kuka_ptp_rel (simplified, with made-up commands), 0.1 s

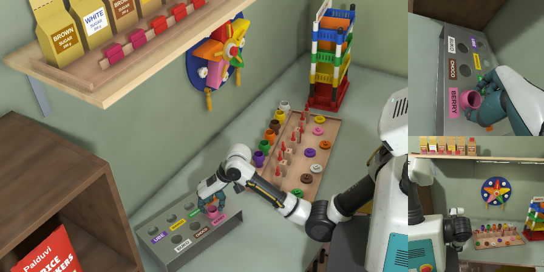R joints 29 -5 99 11 -93 -23, 555 -152 90, 0 0 -100, 88 47 0, 22, tips 15 21 124, 15 70 126, 6 45 63, -9 42 56, -22 42 51. Torso joints 355. Base. Camera 119 746 1250, 33 -69 -65, -93 -35 -10

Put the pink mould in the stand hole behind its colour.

PTP_REL {A1 0.54, A2 -0.06, A3 0.52, A4 -0.05, A5 -1.02, A6 0.24}
GRIP(30.1)
SET_thumb({thumb_x 0.1, thumb_y -4.3, thumb_z 0.1})
SET_index({index_x 0.0, index_y 5.4, index_z 0.0})
SET_middle({middle_x 0.0, middle_y -0.5, middle_z 2.6})
SET_ring({ring_x 0.2, ring_y -0.7, ring_z 1.6})
